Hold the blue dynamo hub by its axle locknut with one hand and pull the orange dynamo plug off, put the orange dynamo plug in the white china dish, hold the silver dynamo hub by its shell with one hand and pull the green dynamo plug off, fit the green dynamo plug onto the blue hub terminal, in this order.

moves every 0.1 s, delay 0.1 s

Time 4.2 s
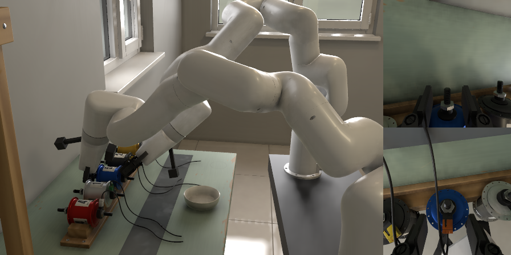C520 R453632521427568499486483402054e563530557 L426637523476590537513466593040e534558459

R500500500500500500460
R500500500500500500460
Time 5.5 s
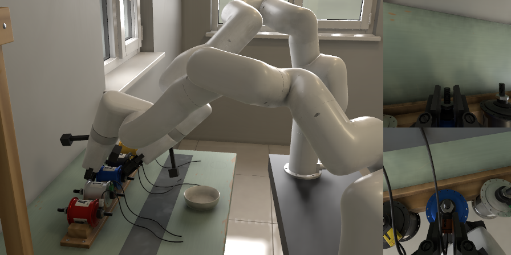C520 R453632521427568494486477404013e563530556 L426637523464588532514471595016e538556462

R500490503499501501500
R500488503 L499503499
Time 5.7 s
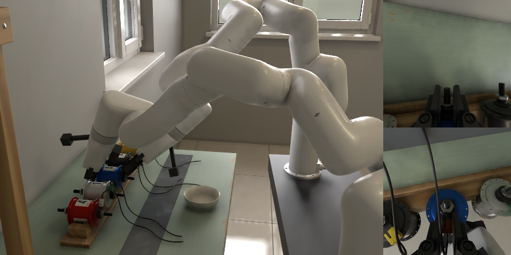C520 R454631521427568494486477404013e563530557 L426637523464588532514471595016e539556462

R500486503 L499502499
L500501500
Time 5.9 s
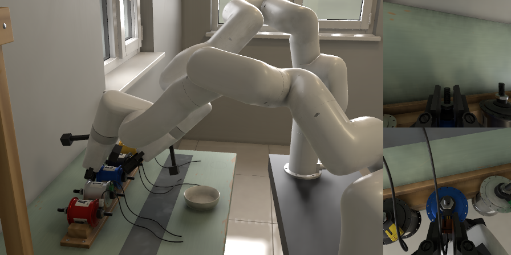C520 R453629522426567494486476404013e564529558 L426637523464588532514471595016e538556462

R501500500
hold
